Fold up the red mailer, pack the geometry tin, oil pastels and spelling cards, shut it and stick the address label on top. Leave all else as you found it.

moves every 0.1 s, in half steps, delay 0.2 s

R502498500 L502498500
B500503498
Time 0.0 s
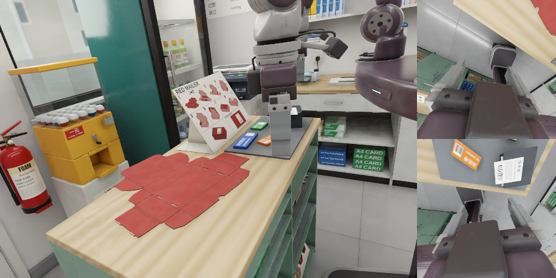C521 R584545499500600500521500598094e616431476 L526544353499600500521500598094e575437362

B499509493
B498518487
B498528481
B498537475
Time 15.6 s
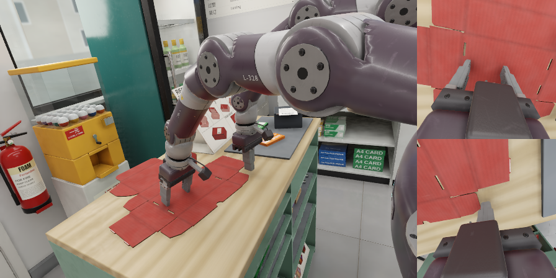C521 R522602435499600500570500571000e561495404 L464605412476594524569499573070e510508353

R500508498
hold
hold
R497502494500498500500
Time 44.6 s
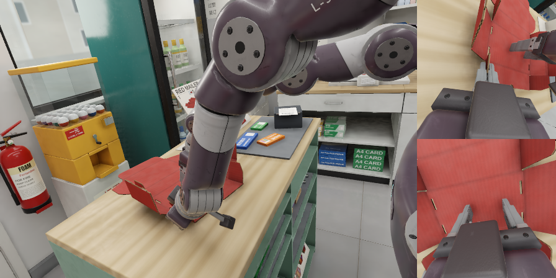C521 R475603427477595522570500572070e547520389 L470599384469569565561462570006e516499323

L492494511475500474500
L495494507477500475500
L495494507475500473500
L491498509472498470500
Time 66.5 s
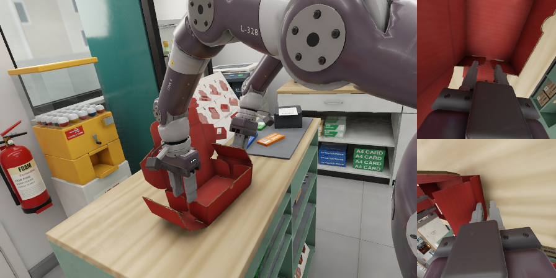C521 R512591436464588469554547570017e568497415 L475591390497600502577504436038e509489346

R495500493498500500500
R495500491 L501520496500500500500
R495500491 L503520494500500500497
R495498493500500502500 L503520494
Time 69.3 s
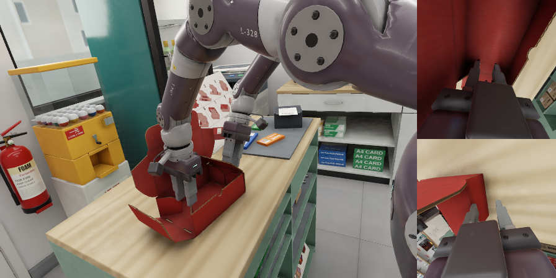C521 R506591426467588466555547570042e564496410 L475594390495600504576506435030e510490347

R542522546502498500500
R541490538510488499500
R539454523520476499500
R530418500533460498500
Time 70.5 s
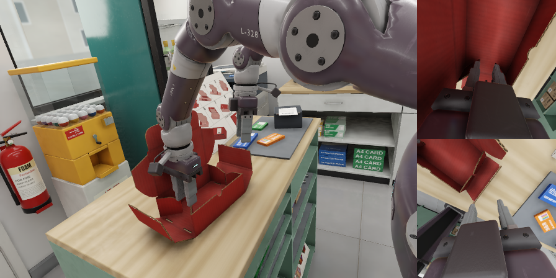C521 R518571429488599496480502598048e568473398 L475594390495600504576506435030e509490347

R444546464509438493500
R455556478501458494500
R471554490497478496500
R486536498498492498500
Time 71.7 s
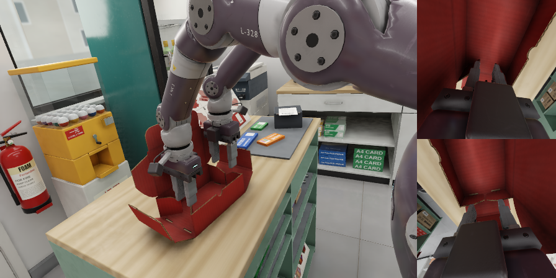C521 R502586419497600502424496565052e554489392 L475594390495600504576507435030e509490347

R502514498500500500500
R502516498
R502518498
hold
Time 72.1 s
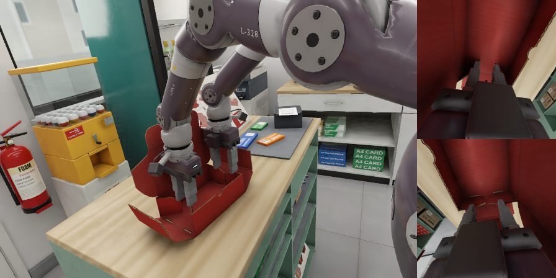C521 R502590420500600500425499566052e552493393 L475594390495600504576507435030e509490347

hold
L501480494498498498500
R502516498498500498508 L500450488498492498500
L488428468500472498500
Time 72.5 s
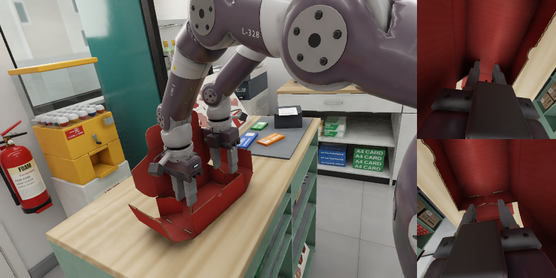C521 R502590420499600500425499566051e552494393 L475594390495600505576507435030e509490347

R502518498 L479422447501450496505
L470434439503434492500
L464450439506426489506
L457466442506420485500
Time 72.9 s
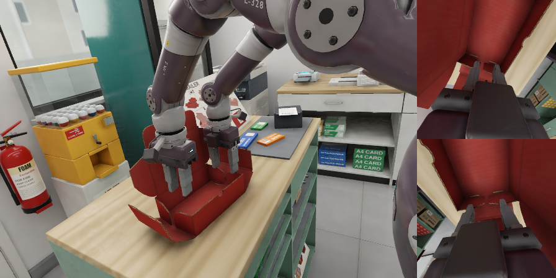C521 R502589420500600500425500566058e552494393 L473581383496600504587506452036e510479340

L453478447506418483506
L448486449509416481500
L446494448511416479505
L440512450517422478500
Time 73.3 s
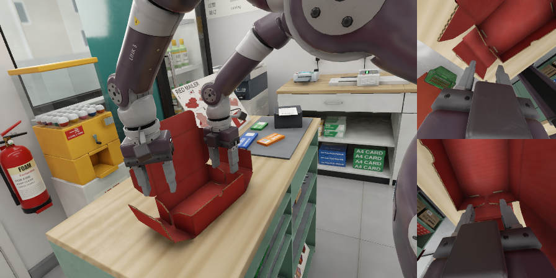C521 R502589420500600500425500566059e552494393 L464573371503600509600496509048e505474330

L438532453521432477504
L448552465526448475500
L462566479529460478500
L485572494529476482500
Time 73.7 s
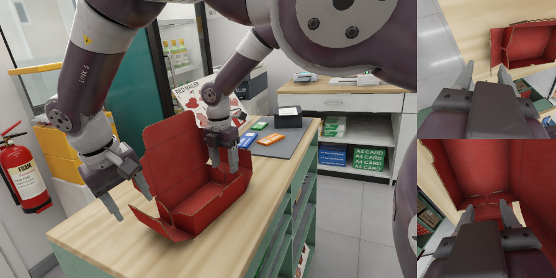C521 R502589420500600500425500566059e552494393 L451575360511596525576476560057e494478320

L501568506526490487500
L507546509519498494500
L505522507
hold
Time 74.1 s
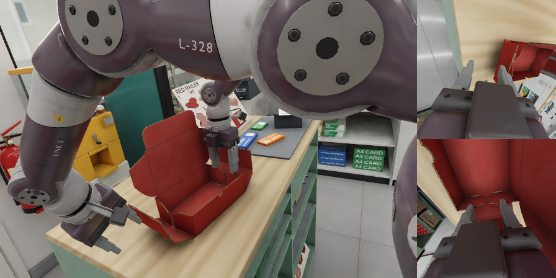C521 R502589419500600500425500566059e552494393 L446590357518587546557453567057e484493313

hold
hold
hold
hold
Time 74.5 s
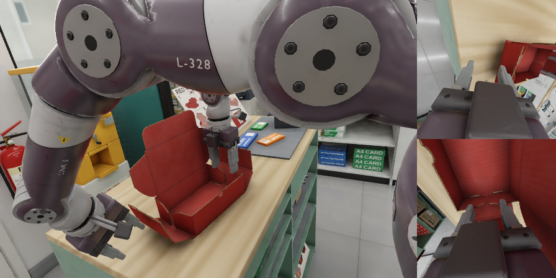C521 R502589419500600500425500566059e552494393 L447593358518585549557450565057e484495312

L500500502
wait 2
L513494522500502498500
L525488540498502498500
L530484544499502496500
L535482543501502494500
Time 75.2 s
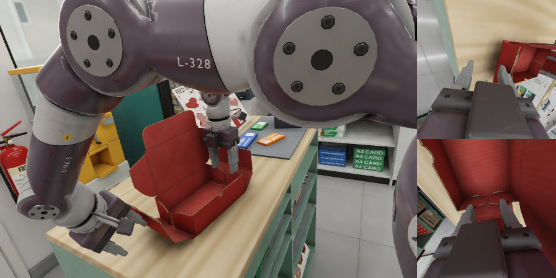C521 R502589419500600500425500566059e552494393 L448592361519585549557450565057e484495314

L537490541501502494500
L537498541501504494500
L533504537499504494500
L528510530
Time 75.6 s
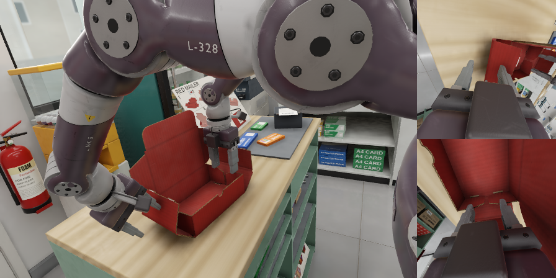C521 R502589419500600500425499566059e552494393 L456589370523584549556448564057e487492319

L527512522497504496500
L530510516495506495497
L530504520490506497500
L527498524488504500500
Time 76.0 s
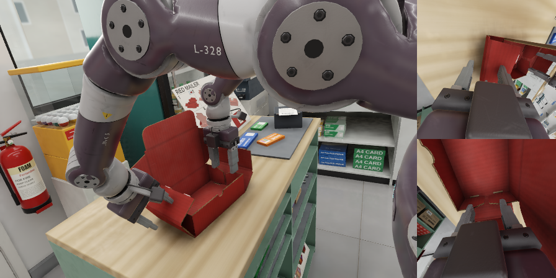C521 R502589419500600500425499566059e552494393 L462591375528584547556447563057e489494324

L523496521490504501486
L518496515492504501500
L513496510494502501500
L507498505496500501500
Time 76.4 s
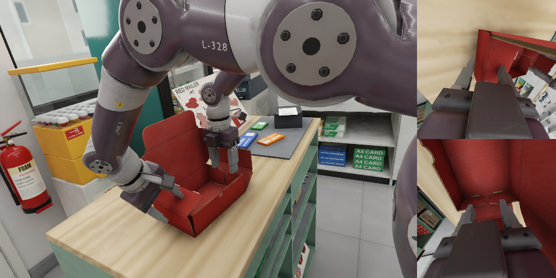C521 R502589419499600500425499566059e552494393 L467591380530587539558451565057e492493328

hold
L502500502
hold
hold
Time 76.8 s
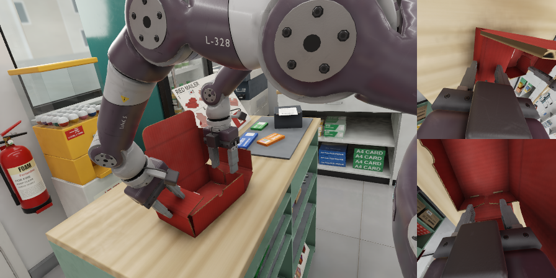C521 R502589419499600500425499566059e552494393 L469590380529588537558453566043e493492330

hold
hold
L513512508489502507506
L522524513476502515500
L519538511458502531500
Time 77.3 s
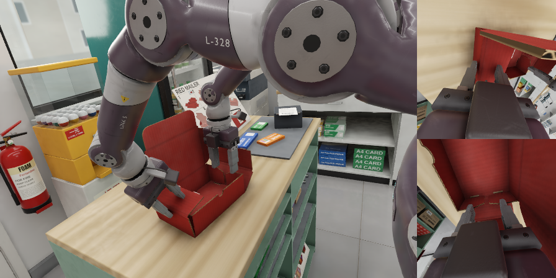C521 R502589419499600500425499566059e552494393 L469590381529588537558453566043e493492330

L506546503446500543491
L495542495447500547500
L487532492454500542496
L483522490470500528500
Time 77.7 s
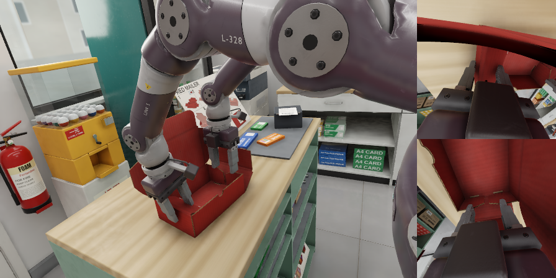C521 R502589419499600500425499566059e552494393 L472597382511599511565485574041e501492340

R504518499 L487514490488500515490
L491508491
L489506488496500503490
L489508488495500505490
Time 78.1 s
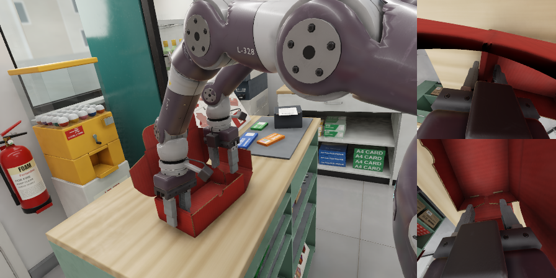C521 R502589420499600500425499566059e552494393 L470602380491599490565513574033e507496347

L491508491495500505490
L493508493496500503490
L495510495496500503490
L498508498496502503491
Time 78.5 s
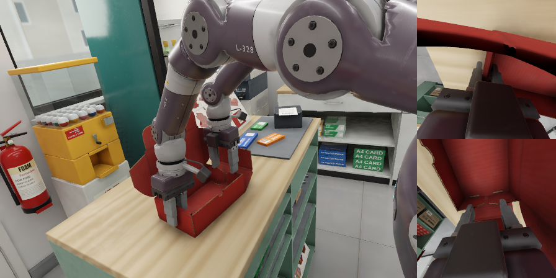C521 R502589420499600500425499566059e552494393 L469601379492599491565513575020e506496346

L498508498496502503492
L496508497495500505492
L496508497493500505500
hold
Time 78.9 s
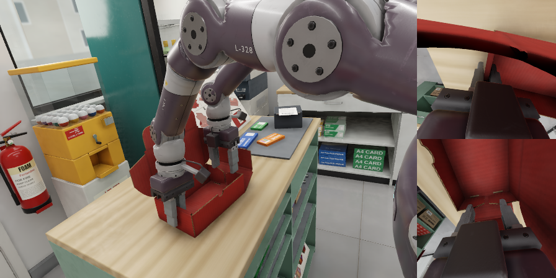C521 R502589420499600500425499566059e552494393 L468601379492599491566512575016e506496346

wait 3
L498510498
L498512498493500505506
L498514498
L496516497493502505516
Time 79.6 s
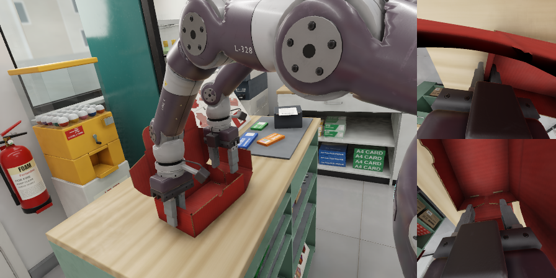C521 R502589420499600500425499566059e552494393 L468601379492599491565512575015e505496346

L492510503493512505500
L486488512495526507513
L493476509492550513500
L495472505487568520517
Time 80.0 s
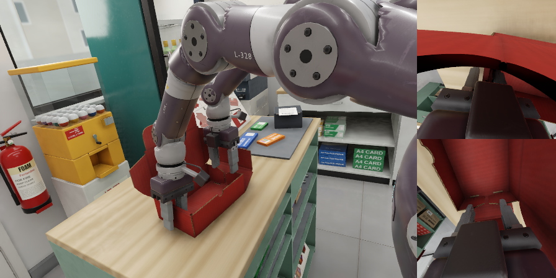C521 R502589420500600500425500566059e552493393 L467603379489599488570516570044e506498347

L493468509486576526500
L492468513490578531513
L492468515492576531500
L496474518492576527500
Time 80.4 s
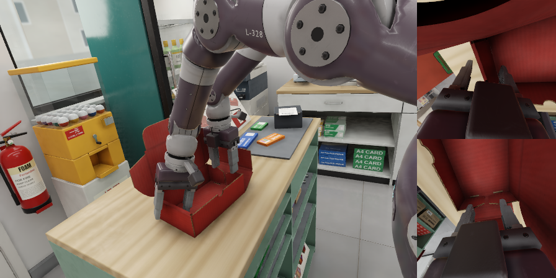C521 R502589420500600500425500566059e552494393 L466597381467594492591534526074e511491348

L504486519491572519500
Re496514501 L510500515490560511500e503488496
L507510509493536505500
L504518503498514502497
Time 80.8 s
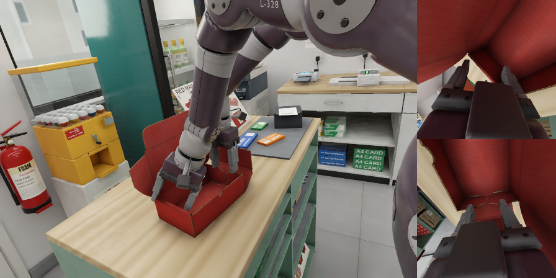C521 R502589420500600500425500566059e552494393 L466592384452587510583549474075e516485346

L500518500
L500516500
L500516498
hold
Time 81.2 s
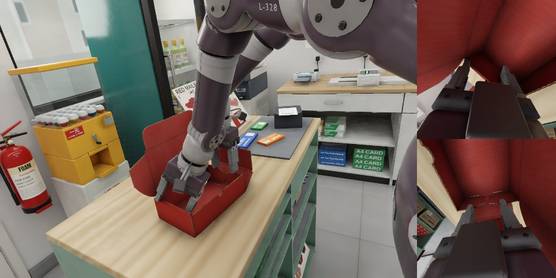C521 R502589420499600500425499566059e552494393 L467595385452586514579550464072e515486347

hold
hold
hold
L499512496497504496500
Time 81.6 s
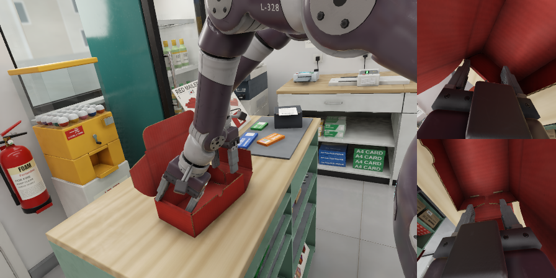C521 R502589420499600500425500566058e552494393 L467595385451586514579551465072e516486347

L499510494497508494500
L497506494497512494500
L497502494497514496500
L497502492496514497500
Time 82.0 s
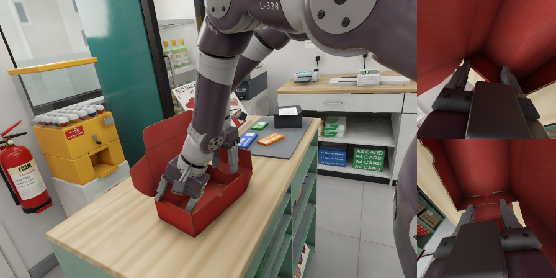C521 R502589420500600500425500566058e552494393 L467595385452586516578550462072e515486346

L497500492496510497500
hold
L497502490
hold
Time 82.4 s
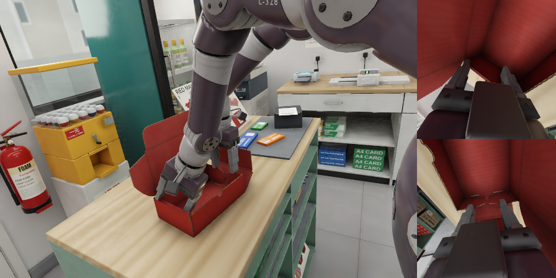C521 R502589420500600500425500566058e552494393 L467595385455587520575549456072e514485344

hold
L497504490
L497508490
L497512492496498501500
L499516492496494501500
L499520492496492499500
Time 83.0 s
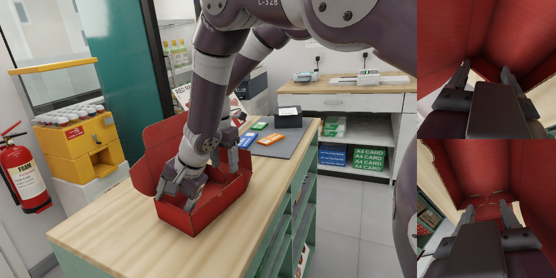C521 R502589420499600500425500566058e552494393 L467595385455587520575549456072e514485344

L499522492496490497500
L501524494496488497500
R502518498500500498500 L501526492497488496500
L499526492497490494500
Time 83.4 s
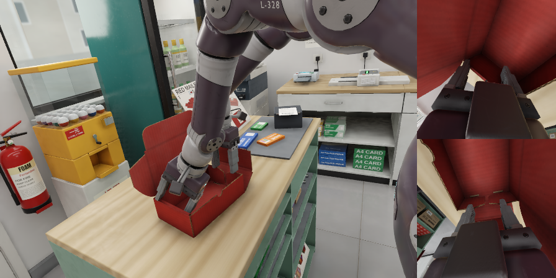C521 R502589420499600500425500566058e552494393 L467595386452586517576551460073e515486346

L499526492
hold
L499526490
hold
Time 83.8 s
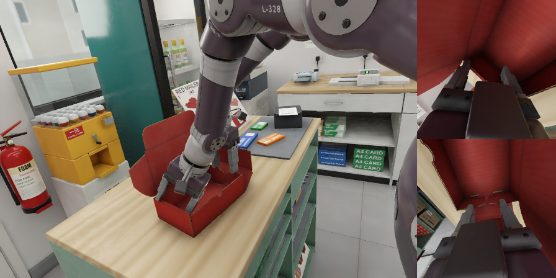C521 R502589420499600500425499566058e552494393 L467595386450585515578552464073e516487347

hold
L501510494504500488500
L502490498512500485500
L504460501516500484500
